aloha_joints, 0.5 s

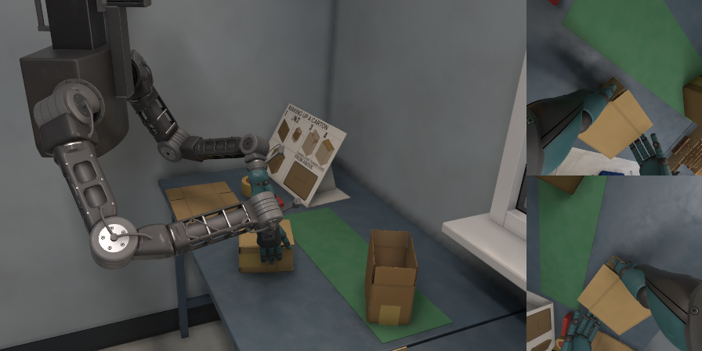R joints 28 37 -36 92 83 -74 106, 516 -102 947, -9 98 -18, 13 -17 -98, 29, tips 56 104 74, 27 143 97, 5 153 102, -18 145 97. L joints 17 18 -30 101 55 -74 126, 502 -9 946, 12 -98 -17, -9 -19 98, 29, tips 55 -104 75, 26 -142 99, 4 -155 100, -17 -145 98. Torso joints 429. Base. Camera 543 -1333 1652, -4 91 -41, 100 4 1
[0.299, 0.321, -0.518, 1.757, 0.964, -1.300, 2.200, 0.31, 0.055, -0.104, 0.075, 0.026, -0.142, 0.099, 0.004, -0.155, 0.100, -0.017, -0.145, 0.098, 0.483, 0.646, -0.627, 1.601, 1.443, -1.294, 1.853, 0.31, 0.056, 0.104, 0.074, 0.027, 0.143, 0.097, 0.005, 0.153, 0.102, -0.018, 0.145, 0.097, 0.429, 0.000, 0.000, 0.000]

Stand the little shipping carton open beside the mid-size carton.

[0.291, 0.317, -0.522, 1.767, 0.953, -1.286, 2.204, 0.30, 0.055, -0.104, 0.075, 0.027, -0.144, 0.095, 0.004, -0.153, 0.102, -0.018, -0.145, 0.097, 0.471, 0.648, -0.623, 1.620, 1.443, -1.277, 1.852, 0.30, 0.056, 0.104, 0.074, 0.027, 0.143, 0.097, 0.005, 0.154, 0.100, -0.018, 0.145, 0.097, 0.429, 0.000, 0.000, 0.000]
